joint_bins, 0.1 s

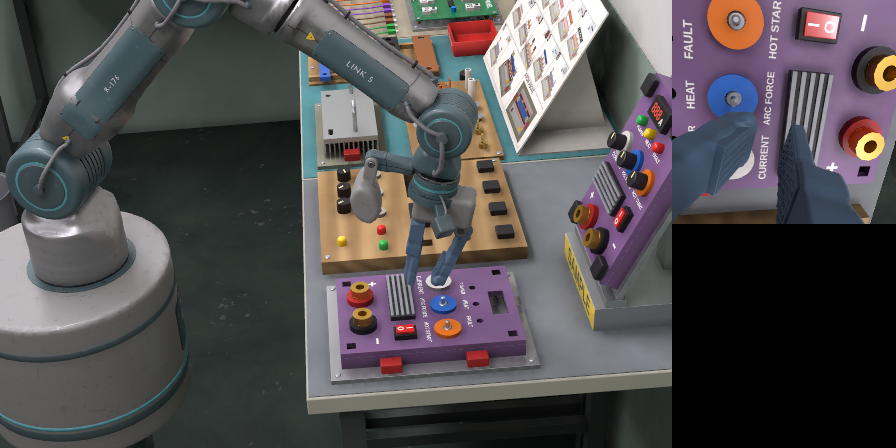R joints 34 36 91 -2 64 -95, 482 -314 882, -18 8 -98, -87 46 19, 21. Torso joints 87. Base. Camera 1 -1546 1827, 24 81 -54, 94 -33 -7

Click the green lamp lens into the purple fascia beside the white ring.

120 125 134 128 129 131 59 128 128 128 128
